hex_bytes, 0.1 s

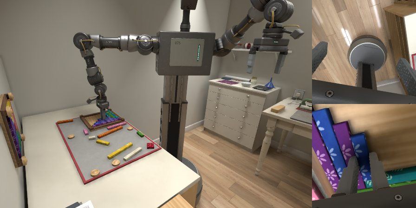R -368 515 1088, 0 100 0, -62 0 79, 19. L 432 94 665, 0 100 0, -99 0 -12, 110. Base. Camera 562, 1 35 94, 100 -3 0

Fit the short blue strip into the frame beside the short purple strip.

800800800800800800BB3800800800800800800000800800800
